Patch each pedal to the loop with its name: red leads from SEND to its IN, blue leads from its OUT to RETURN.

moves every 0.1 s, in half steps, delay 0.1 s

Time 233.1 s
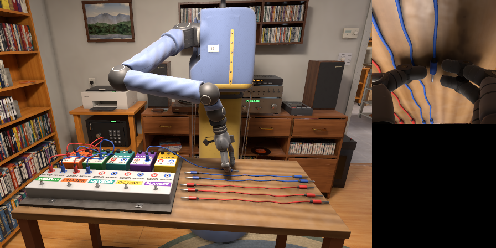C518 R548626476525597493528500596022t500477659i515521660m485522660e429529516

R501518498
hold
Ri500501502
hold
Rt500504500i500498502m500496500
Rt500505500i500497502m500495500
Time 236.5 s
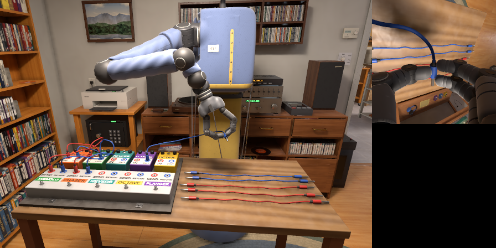C518 R540584472546587481587452491006t500484659i515513659m485513660e408523531

R448494466527556474500
R444502461530556474500e440506576
R442502460532556475500
R444502461533554473500
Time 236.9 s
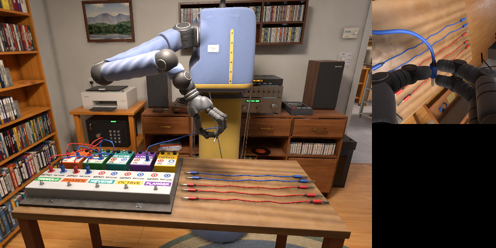C518 R529581465554581478563444447006t500484659i515513659m485513660e399525542

R444502461533554473500
R443502463534552471500
R444502461534550471500
R442502460535550472500
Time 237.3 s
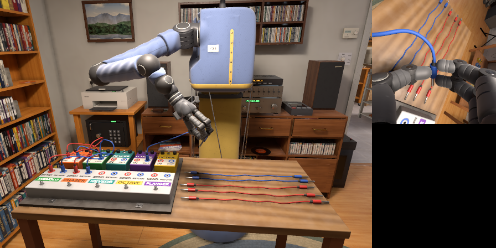C518 R517580457560576475524452416006t500484659i515513659m485513660e393528553

R446502462536550471500
R443502463538548472500e469502556
R443506463537546469500e469500556
R441514469531538465500e469514570
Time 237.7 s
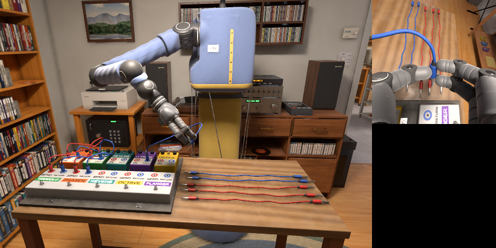C518 R504580450566569471483477404006t500484659i515513659m485513660e390530560

R436532478520530459500e467526590
R430550488504516451500e457514605
R431564498486506450500e457506605
R441566504480502455500e473518587
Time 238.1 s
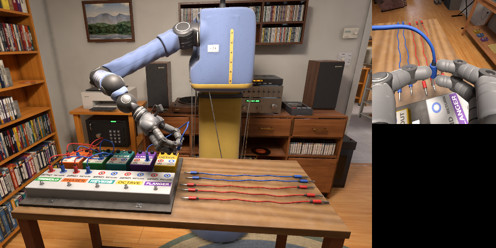C518 R493583445576556467460500408006t500484659i515513659m485513660e385534573

R456566504481502465500
R478558501489502479500e505544545
R493550500495500490500
R501530498
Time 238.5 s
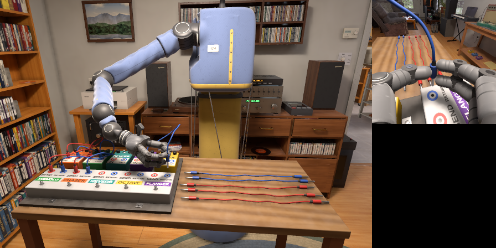C518 R481596446588527461459501409006t500484659i515513659m485513660e385541583

Rt500512493i500493497m500487493
Rt500511493i500494497m500488493
hold
hold
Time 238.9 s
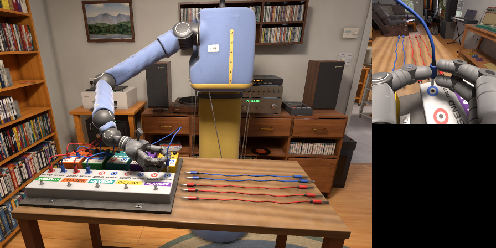C518 R481600447588525461459501409006t500484659i515513659m485513660e386543584

R500510496501502503500
R500518496502500504500
R500518496
R500516496
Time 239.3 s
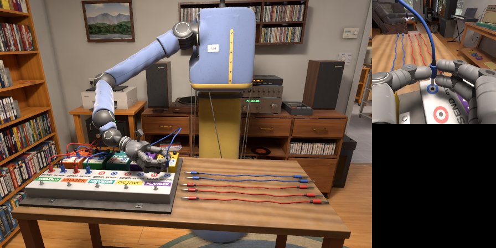C518 R481601446588527461459501409006t500484659i515513659m485513660e386544583

R501516498
R503516499
R504520498
R504524498
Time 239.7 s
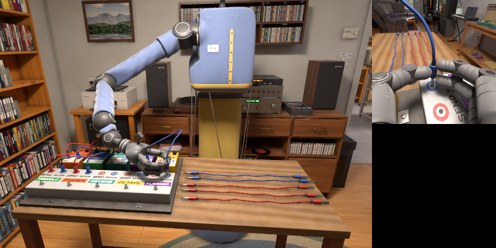C518 R480604446588527461459501409006t500484659i515513659m485513660e387544582

R501524498
R501522498
R504518498
Rt500513492i500492496m500487492
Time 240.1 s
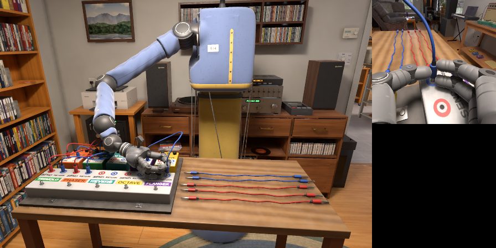C518 R480608446588527461459501409006t500484659i515513659m485513660e388546582

Rt500514491i500491495m500486492
Rt500515491m500485492
Rt500512493i500493496m500488494
Rt500504498i500497499m500496498
R502504497t500499500i500501500m500501500
R502502497t500498500i500502500m500502500
R504498498501500503500t500496500i500504500m500504500
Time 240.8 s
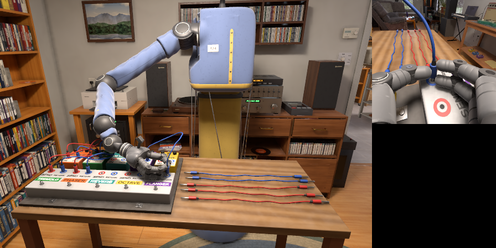C518 R480608446588527461459501409006t500484660i515513659m485513660e388546582

R507482497506500518500t500495500i500505500m500505500
R510468495512500531500i500505500m500505500
R512472491509500524500
R511490493t500500499i500502501
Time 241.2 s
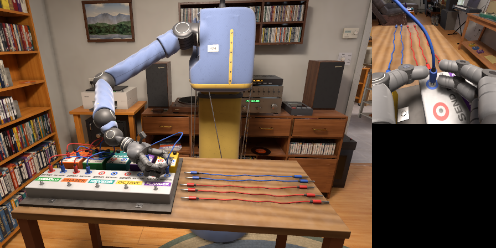C518 R481604446584538462459500409016t500479660i515518659m485518660e386541580

hold
hold
R503504499502500501500
hold
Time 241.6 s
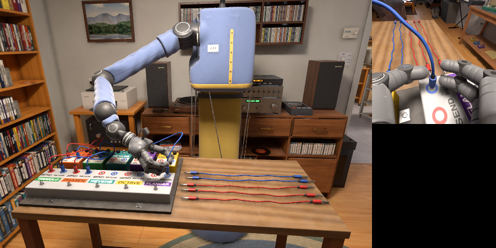C518 R483603445583542463459500409018t500479659i515520660m485520660e386539578

R502504497
hold
hold
Rt500506500i500495500m500495500
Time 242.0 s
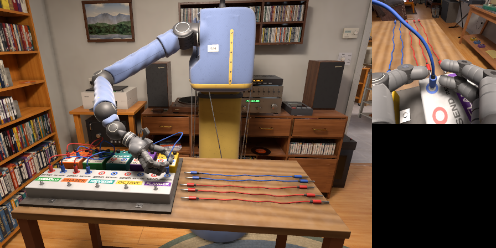C518 R483603445583543463459500409018t500479659i515520660m485520660e386539578

hold
Ri500495500m500495500
Rt500503500i500495500m500495500
Rt500503500i500495500m500498500
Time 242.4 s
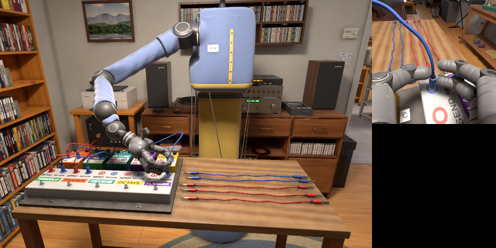C518 R483603445583543463459500409008t500484659i515515660m485515661e386539578

Rt500503500i500495500m500500499
Rt500498500i500495500
Ri500495500
Ri500495500
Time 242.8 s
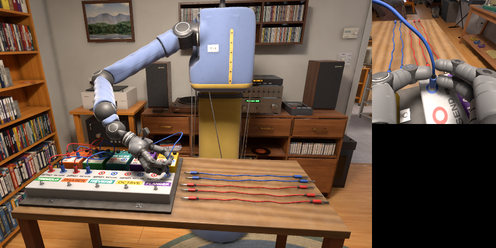C518 R483603445583543463459500409004t500486659i515510660m485515661e386539578

Ri500495500
Rt500508496i500495497m500494498
Rt500516491i500490493m500488494
Rt500521486i500486489m500483490
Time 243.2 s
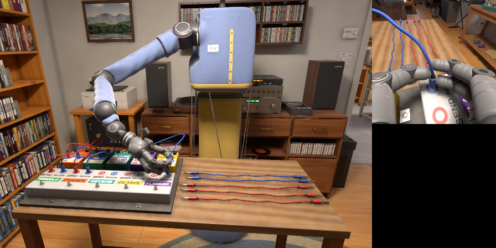C518 R483603445583543463459500409001t500486658i515504660m485514660e386539578

Rt500519488m500484491
Ri500488492m500483491
Ri500489493
R503506499
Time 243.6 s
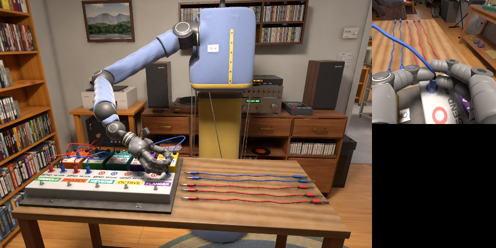C518 R483603445582543463459499409000t500489656i515500657m485514659e386539578

R503508499
R503512502
R505520503
R505526503
R506530501
R506532501
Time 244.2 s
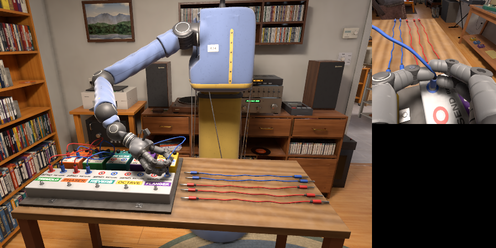C518 R483604445582543463459499409000t500490656i515500657m485515659e386540578

R506530501
R506528501
hold
hold
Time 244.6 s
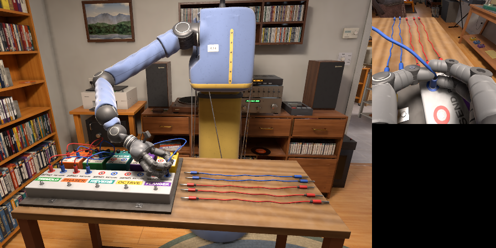C518 R483606445582543463459498409000t500490656i515500656m485515659e387541578

hold
hold
R504520500t500513492i500493496m500483493
R504514500t500503497i500505500m500492497
R504508500t500491502i500518503m500503500
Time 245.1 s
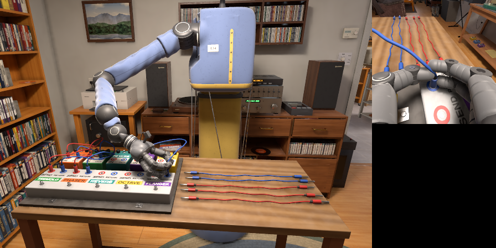C518 R483607445582544463459498409000t500490656i515499656m485515659e387541578

R503502502t500487503i500522504m500506501e486488520
R492496505t500487504i500521504m500507502
R479482508t500493502i500510502
R469464512501498505500t500498500i500503500
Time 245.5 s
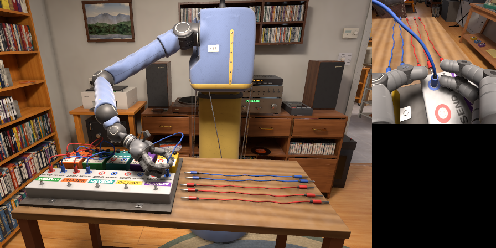C518 R482605446582543463459500409022t500477659i515521660m485521660e386540579

R473442510502498513500i500499500m500500499
R484416504505498522500t500501500m500499500
R493396500506496529500
R497384498507494535500
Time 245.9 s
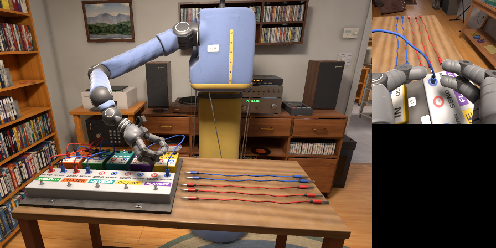C518 R477591449577553465460497408023t500477659i515522660m485522660e381531581

R497382498509492536500
R504392493509492536500
R514402488509492536500
R535430472511492537500
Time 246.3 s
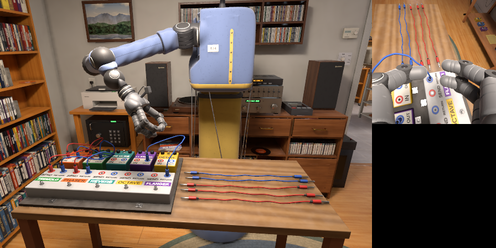C518 R476567449563572471465492407022t500477659i515522660m485522660e379516570

R561460457511492537500
R578494444511492537500
R586520440512492535500
R587538441513492536500
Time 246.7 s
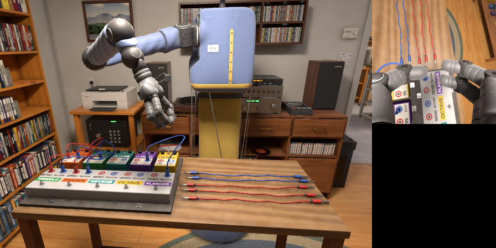C518 R487560440544587479472491404022t500477659i515522660m485522660e391507545

R580564445513490541500e596454387
R569586455512490542500e598436396
R547598468511492539500e585428418
R527602482512492535500e573428437
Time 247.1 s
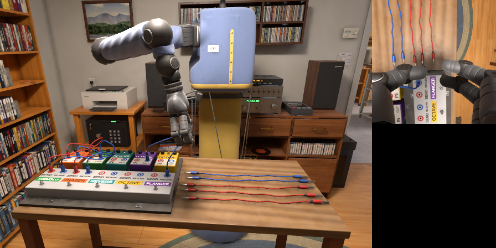C518 R502575430520598491481495402022t500477659i515522660m485522660e415498518

R513606489511492532500e569432448
R510604492510492530500e576440448
R510602492508494528500e585448448
R512600491510494527500
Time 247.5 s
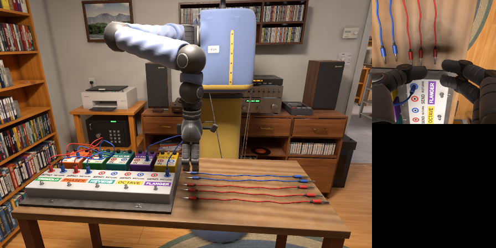C518 R505597429498600500488500401022t500477659i515522660m485522660e435485502

R511594490511494525500e601478456
R508594495511494525500e602482463
R507564492506494520500e581486474
R505548499504496512500e539506486
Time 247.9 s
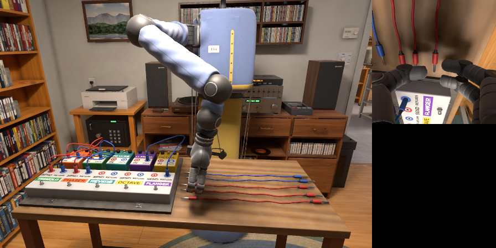C518 R506616428480598508492506401022t500477659i515522660m485522660e461481491

R503518495
hold
hold
R502504497
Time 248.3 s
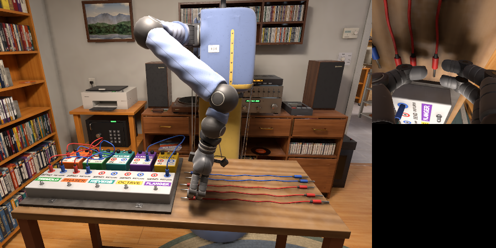C518 R506620428477597509492507401022t500477659i515522660m485522660e468482489

hold
hold
hold
R501506498
hold
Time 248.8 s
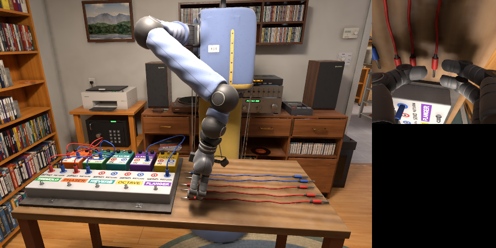C518 R506620428477597509493507401022t500477659i515522660m485522660e468483489

R501506498502500501500
hold
R502504497
R500512496496500502500
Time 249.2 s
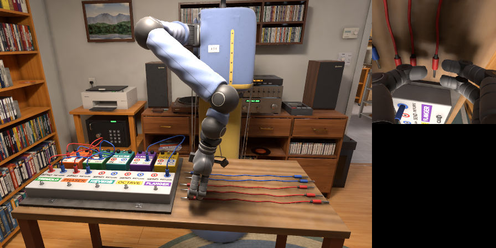C518 R506620428477597509492508401022t500477659i515522660m485522660e469483489

R499526497491500504500
R498534496491502504500
R498530492492502502500
R499526486495500501500
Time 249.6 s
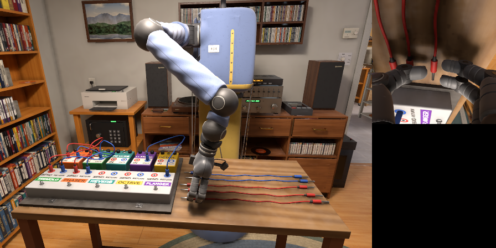C518 R505624427475597505492503400022t500477659i515522660m485522660e468485489

R501522487
R502516489
hold
hold
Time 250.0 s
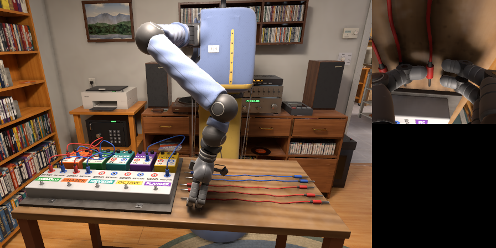C518 R505628425474597503492500400022t500477659i515521660m485522660e469488489

hold
hold
Rt500504500i500495500m500495500
hold
Rt500504500i500495500m500495500
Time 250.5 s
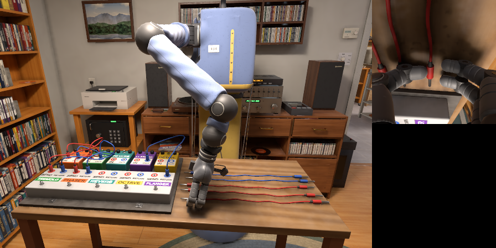C518 R505628425474597502492500400020t500478659i515521660m485521660e469488489

Rt500504500i500495500m500495500
Ri500495500m500495500
Rt500498500i500495500m500495500
Rt500497500i500495500m500495500
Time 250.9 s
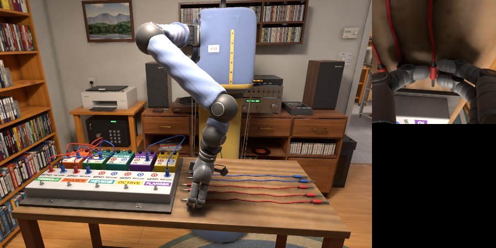C518 R505628425474597502492500400009t500483659i515514660m485514660e469488489

Ri500495500m500500499
Rt500501500i500500499m500499500
Rt500508497i500497498m500495498
Rt500512494i500494496m500492496
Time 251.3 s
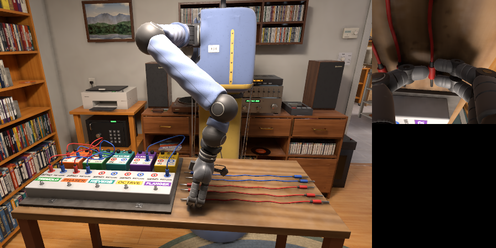C518 R505628425474597502492500400008t500480659i515509660m485511660e469488489

Rt500508495m500493496
R501502498t500509495m500492495
R499488497t500510494i500492495m500491494
R500470496498500499500t500512494i500490495m500489494e465466507
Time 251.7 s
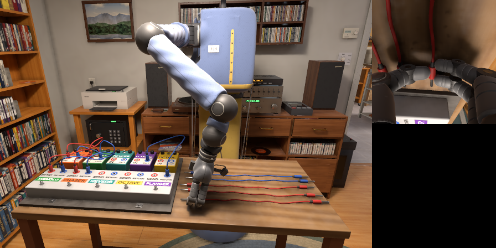C518 R505628425474597502492500400006t500482659i515510660m485511660e469488489

R499454497496502491500e437452516
R497444498494504480500e399444528
R491436499489508468500t500513492i500489494m500488493e362438547
R492432502487510459500t500515491i500488493m500486492e342448564
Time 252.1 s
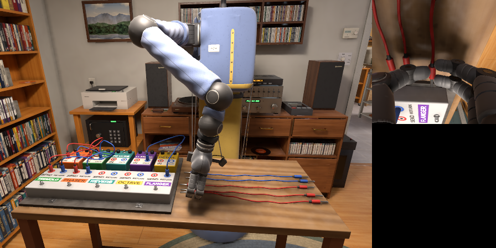C518 R505618425481598499490497401006t500482659i515510660m485511661e460480491

R493428500487510455500
R493428500488508453500
R494426499490508452500
R494422499489510449500e343508609
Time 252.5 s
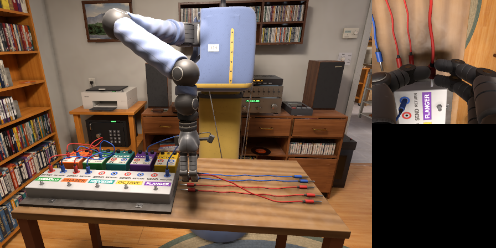C518 R504602426510599490482492402006t500482659i515510660m485511661e432473504

R493418500489510444500e352518617
R487414502490510440500e358532627
R482410503490510435500e364544633
R469424509492508437500e380552633
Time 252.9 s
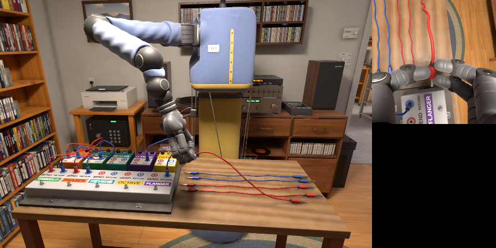C518 R503584426545587479471492405005t500482659i515510660m485511661e405476524

R453438516492506439500
R437468523491506445500
R429504529490506454500
R424532536489504461500
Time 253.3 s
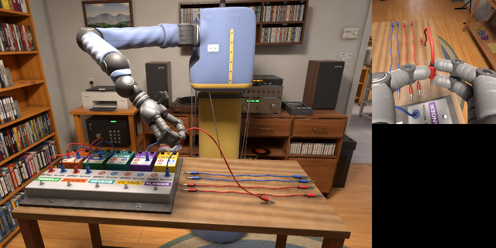C518 R496569429571564472465498406005t500482659i515510660m485511661e386487548

R425548539488504465500e448562609
R428556538489504468500e459556603
R430560539488504469500e467556593
R441566537491504476500e477550577
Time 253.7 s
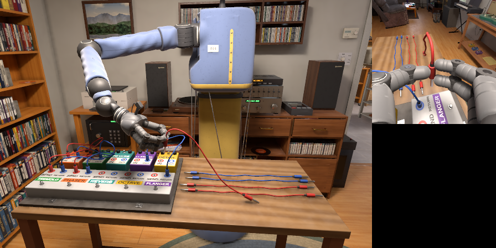C518 R479576438585538464461501408005t500482659i515510660m485511661e377500567

R456574534493504484500e486542554
R473576526e492536540
R485576521e497530524
R493566512
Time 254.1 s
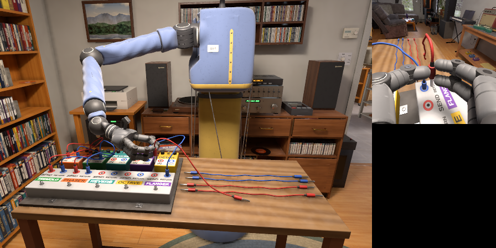C518 R469589446588526461459500409005t500482659i515510660m485511661e376510576

R498550503
R502534501
R503514499
hold
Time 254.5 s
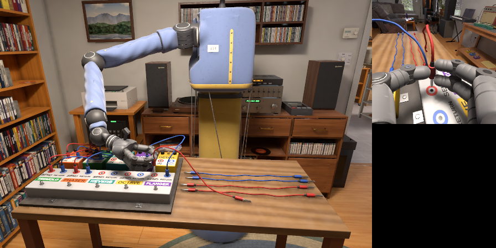C518 R468600448588526460459500409005t500482659i515510660m485511661e377514575

hold
hold
hold
hold
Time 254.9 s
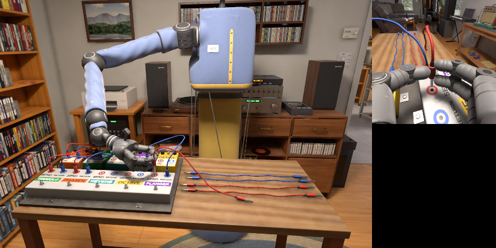C518 R468600448588526460459500409005t500482659i515510660m485511661e377514575

R503502499
hold
hold
R499508495503500499500
